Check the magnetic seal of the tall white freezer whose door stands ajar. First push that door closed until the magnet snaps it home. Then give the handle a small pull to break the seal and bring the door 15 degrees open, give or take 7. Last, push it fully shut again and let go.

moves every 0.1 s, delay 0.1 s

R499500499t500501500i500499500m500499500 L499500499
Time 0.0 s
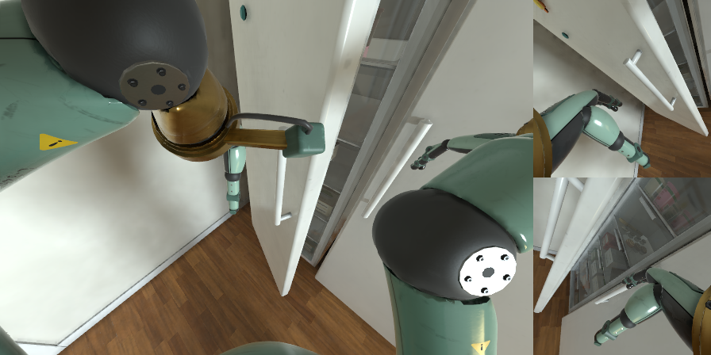C544 R572553307500600500496500600081t513490603i518589604m503590605e529529268 L488545300500600500504500400081t513510603i518411604m503411605e441525259

R499508498503497502500t500509501i500491501m500491500
R500520497506492505500t500511501i500486501m500488500
R499533496511486507500t500514501i500487501m500488500
R498545495515481509500t500503500i500499500m501500500 L500500498
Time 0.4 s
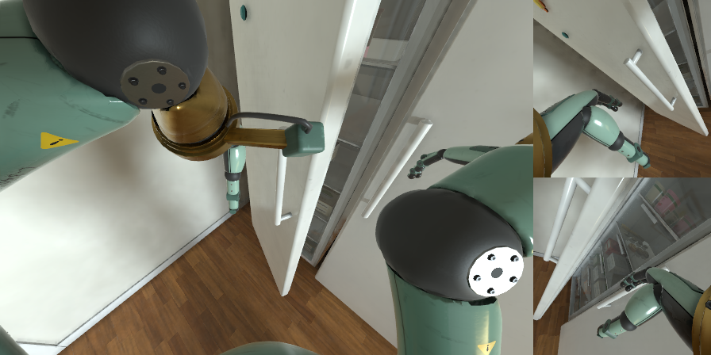C544 R572559306495600506488493599068t513499604i518578605m503580605e529529268 L488545301500600500504500400081t513510603i518411604m503411605e441525259

R494552495518479510500t500512500i500495500m500497500
R490554497519479509500t500503500i500497500m500496500
R484555499521480506500i500497500m500495500
R478555500523481504500t500501500m500499500
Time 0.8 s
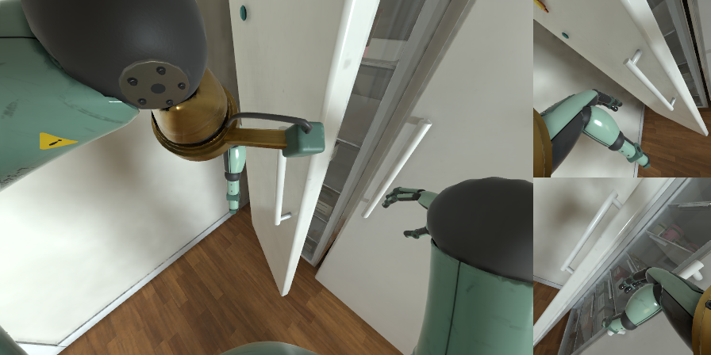C544 R568582306475592529462463585054t513507605i518573606m504576605e540528270 L488545300500600500504500400081t513510603i518411604m503411605e441525259

R471554501524482502500t501513499i500493500m500497500e550519516
R464552502524483499500t500499500i500501500m500499500e551527515
R457548504525486496500i500501500m500498500e543536518
R452544506525490493500
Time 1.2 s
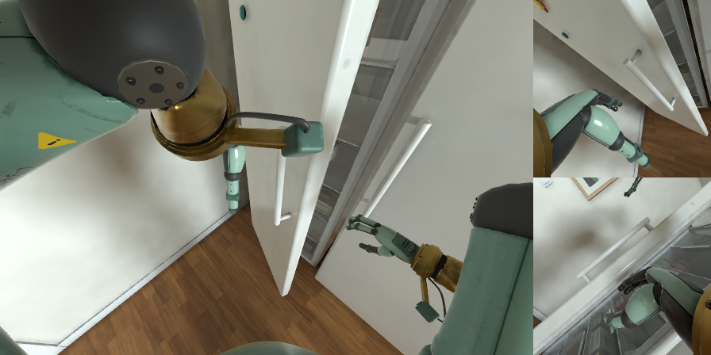C544 R553605308462577552445436554048t513511605i518571606m504573605e561536276 L487545300500600500504500400081t513510603i518411604m503411605e440525259

R447539508524493490500
R442533509523496487500
R439526511522501484500
R437519512521505481500
